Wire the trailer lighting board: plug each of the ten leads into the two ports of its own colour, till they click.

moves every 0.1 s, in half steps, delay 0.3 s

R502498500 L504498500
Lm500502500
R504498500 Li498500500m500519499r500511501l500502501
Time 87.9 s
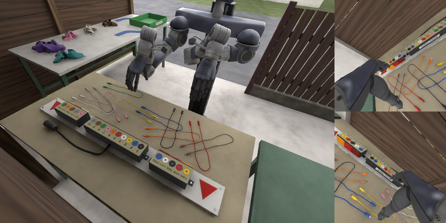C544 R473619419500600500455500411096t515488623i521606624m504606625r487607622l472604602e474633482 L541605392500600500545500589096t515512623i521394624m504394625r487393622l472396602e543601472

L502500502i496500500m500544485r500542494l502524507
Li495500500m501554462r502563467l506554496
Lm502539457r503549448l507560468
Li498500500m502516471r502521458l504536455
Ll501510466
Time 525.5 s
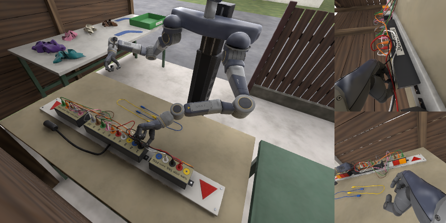C544 R421642488560557444432500427011t518528606i518565608m507543575r490541566l478539559e477640560 L479656350471553420596516475004t516468615i518441618m507457567r490458559l478459553e595619383

L514482520t502519498i500499500r500500502
L520460538t501507499i500503500l501501502
L525434549502498500500t500483501i501514500m500500498r500500499l501500500
L522420555506494499500t501463500i502529498m500500497r500500497l501500498
L512432560517486496500t503451494i504540492m500500497e478446483
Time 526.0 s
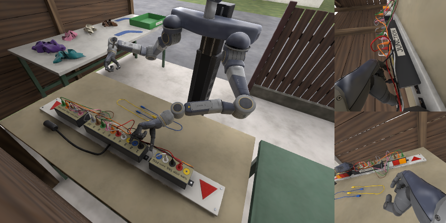C544 R421643488560557444432500427011t518528606i518565608m507543575r490541566l478539559e476640560 L479654352471553420596516476060t515508624i515409625m507457575r490460566l478460558e596619383

L497454564529476493500t499508499i499485500m500500502r500500502l500500502
L485474565539468492500t499524501m500500502r500500502l500500502
L479488566545466493500r500500502
L477496562547464497500l500500501e416494513
L478502558546462501500e424500518
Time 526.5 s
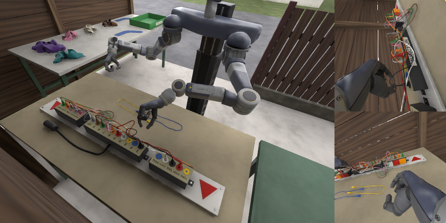C544 R421643488560557444432500427011t518528606i518565608m507543575r490541566l478539559e477639560 L482639368483566427598515491023t516480625i516427626m507457573r490460565l479461558e594608379

L478506552548464503500
L479510548548464507500
L481510546545464511500
L481510546545464515500
L483510546542462519500
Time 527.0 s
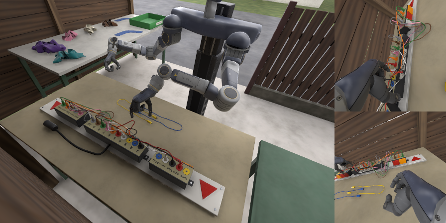C544 R421643488560557444432500427011t518528606i518565608m507543575r490541566l478539559e477639560 L476640385503592461595510530049t515497625i515410625m507457574r490460566l479461560e573608383

L482512550542462523500e484532520
L482514552539464526500
L484518553537464528500
L484528557535464530500
L484538557531466530500
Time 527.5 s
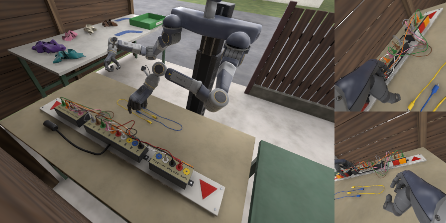C544 R421643488560557444432500427011t518528606i518565608m507543575r490541566l478539559e477639560 L470644400493600501577505564049t515497625i515410625m507457574r490460566l479461560e565616389

L487548547523472527500
L490554537516480522500e515550530
L496556522509490511500
L499552508
L502532502
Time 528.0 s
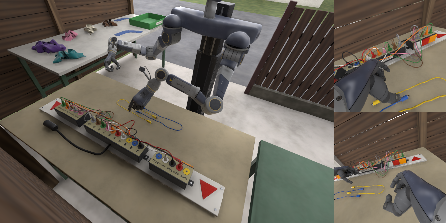C544 R421643488560557444432500427011t518528606i518565608m507543575r490541566l478539559e477639560 L464654414464591522554501584049t515497625i515410625m507457574r490460566l479461560e566632398

L504512500
hold
hold
L504510502489498507500
L507524507481496512500
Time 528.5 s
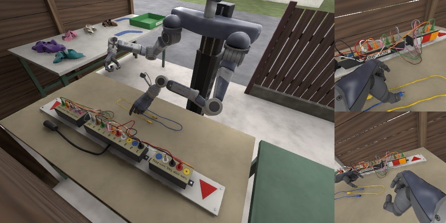C544 R421643488560557444432500427011t518528606i518565608m507543575r490541566l478539559e477639560 L463663416461589523551500586049t515497625i515410625m507457574r490460566l479461560e569638401

L507530509481498512500
L505530507485498510500
L504526502491500507500e509512507
L504522500e506504501
L500512496
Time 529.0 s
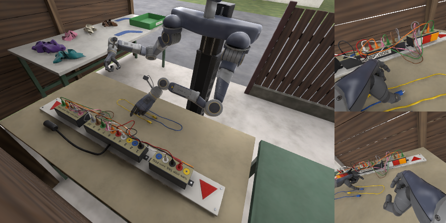C544 R421643488560557444432500427011t518528606i518565608m507543575r490541566l478539559e477639560 L464668417455588512549514586049t515497625i515410625m507457574r490460566l479461560e572642404

L499504494
L495500489
L494500483
L492500481
L490498479t499500499
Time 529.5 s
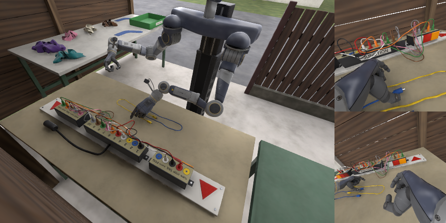C544 R421643488560557444432500427011t518528606i518565608m507543575r490541566l478539559e477639560 L463672416453588510549517585049t516497625i515410625m507457574r490460566l479461560e574644405

L492498483
L494498485
L497498492t499500500
hold
hold
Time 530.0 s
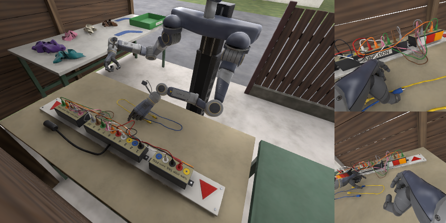C544 R421643488560557444432500427011t518528606i518565608m507543575r490541566l478539559e477639560 L461672411453588510549517585050t515498624i515410625m507457574r490460566l479461560e573643404

L507500507504498496500t500498499i500503496
L512502515511498493500t501492494i501512483
L514502518513500493500t501488485i501511483
L512502519513502493500t501490485i501509489
L512500517513500491500t501491489i501510497
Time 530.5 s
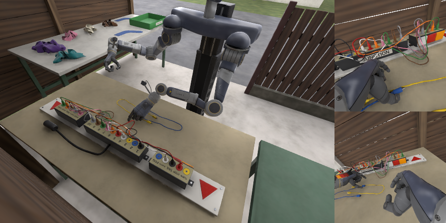C544 R421643488560557444432500427011t518528606i518565608m507543575r490541566l478539559e477639560 L461673412454588512549514586046t515496623i515413623m507457574r490460566l479461560e572642404

L512500517513500493500t501490496i501511500e494492495
L507504513t501493499i501505500
L504510504502500498500t500495500
L500512502t500496498i501507497m500500499r500500499l500500499
L500510502t499502500i500503500m500500501r499500500l501500500
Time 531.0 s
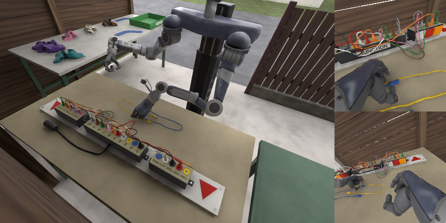C544 R421643488560557444432500427011t518528606i518565608m507543575r490541566l478539559e477639560 L464673417460589522550501587019t517478607i517432608m507457574r490460566l479461560e572642404

L500510502t500498500
L500512502t501495499i501504499m499500500r500500499l500500499
L500512502t502485494i503513493m500500497r500500497l500500498
L500508502t500499499i500501499m500499500r501500500l500501500
L502506500t500503502i498493503m500500501r500500501l500500501
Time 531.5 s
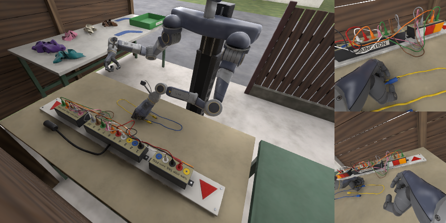C544 R421643488560557444432500427011t518528606i518565608m507543575r490541566l478539559e477639560 L463677417461589523549500587013t517474607i518435608m507457574r490460566l479461560e571642404

L502506500t500505503i498491504r500500502
Lt500502502i499496502
hold
hold
Lt500496500i501505500
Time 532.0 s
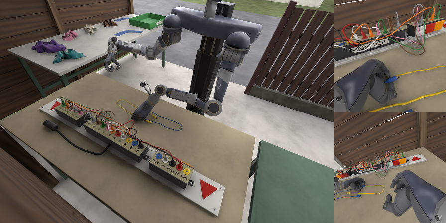C544 R421643488560557444432500427011t518528606i518565608m507543575r490541566l478539559e477639560 L463679418460589522550500587010t518471606i518435608m506457574r490460566l478461559e571643405

Lt500495500
Li501505500
Li500505500
Li500505500
Lt499504500i500506500
Li501506499
Lt500502500i501506499
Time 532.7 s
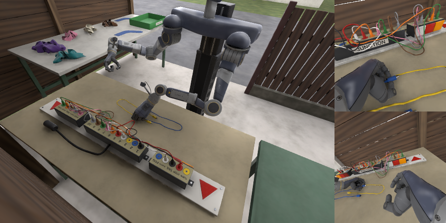C544 R421643488560557444432500427011t518528606i518565608m507543575r490541566l478539559e477639560 L463679418461589522550500587003t518466606i518440608m506457574r490460566l478461559e571643405

Li501506499
hold
Lt500499499i500502498
Lt500494498i501506496m500500499r500500499l501500499
Lt501489495i502510493m500500497r500500497l501500497
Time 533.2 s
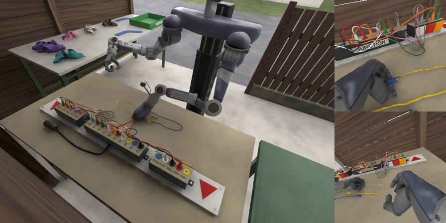C544 R421643488560557444432500427011t518528606i518565608m507543575r490541566l478539559e477639560 L463679417460589522549500587004t517470607i519445609m506457574r490460566l478461559e571643405

Lt501487494i503513492
Lm500500497r500500497l501500497
Li503514492m500500497r500500497
Lt500489495m500500497r500500497l500500498
Li503515491m500500497r500500497l500500498
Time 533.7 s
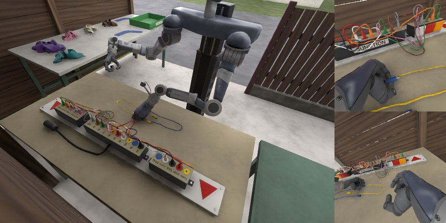C544 R421643488560557444432500427011t518528606i518565608m507543575r490541566l478539559e477639560 L463679417460589522550500587001t518467606i519445609m506457571r490460564l479461557e571643405

hold
Lt500489494m500500497r500499497l500499498
hold
L502488500m500500497l500499498
L502464500m500499498r499499499
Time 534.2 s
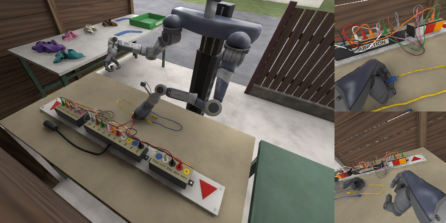C544 R421643488560557444432500427011t518528606i518565608m507543575r490541566l478539559e477639560 L463679417460589522549500587001t519466606i519445609m506457567r490460560l479461554e571643405

L500438500498504498500t500490495i502514491l500499499e482472480
L500426498493510489500t500494497i502511494m500499499r500499499l500499499
L501422492486518480500t500495498i501509495r500499499
L500422484481526472500r500499499
L499428474475530467500t500494497i499510494r500498499
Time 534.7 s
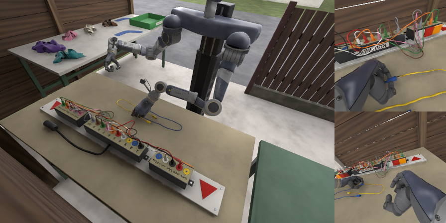C544 R421643488560557444432500427011t518528606i518565608m507543575r490541566l478539559e477639560 L463672417461590522550500586001t519466606i519445610m506456563r490459557l478459551e570640403

L500436466471532467500t500495497e456416475
L503450458467534468500e468422478
L505462452465534470500
L508474449465532472500
L508482449463532474500
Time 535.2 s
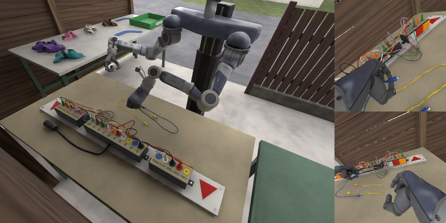C544 R421643488560557444432500427011t518528606i518565608m507543575r490541566l478539559e477639560 L463653411490599509569500572002t518467607i520445610m506455563r490457556l478458551e558621396

L508486449460534478500t500494497
L508490449460534482500t500493496i501511493
L510492449458534483500t500494497i500510494
L510492447457534485500t500495497e514474483
L512492447457532487500
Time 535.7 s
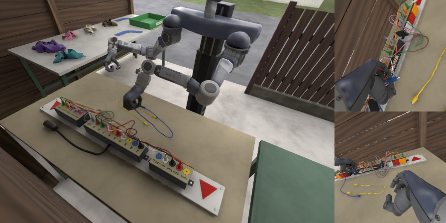C544 R421643488560557444432500427011t518528606i518565608m507543575r490541566l478539559e477639560 L465646396513596474588500547002t518467607i520445610m506455563r490457556l478458551e554608392

L512492443455532491500
L513494439454534493500
L515492433456532497500
L518492429460530500500e555490474
L516496431466526500500e553490478
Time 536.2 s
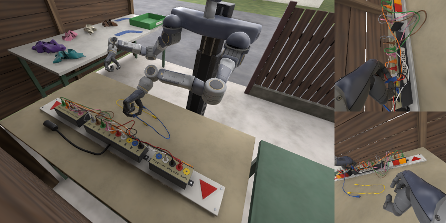C544 R421643488560557444432500427011t518528606i518565608m507543575r490541566l478539559e477639560 L467643380511575434599500517002t518467607i518445610m506455563r490457556l478458551e560603387

L514504429474520501500e544500485
L512516425486510502500e535506490
L511530437496504502500e523518496
L508540465e512524501
L505534489
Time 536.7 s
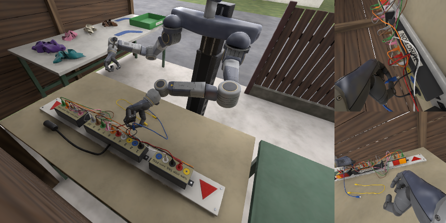C544 R421643488560557444432500427011t518528606i518565608m507543575r490541566l478539559e477639560 L470642360492547412600500491002t518467607i518445610m506455563r490457556l478458551e574601381

hold
hold
hold
L502504502496500502500
L502508504492500503500
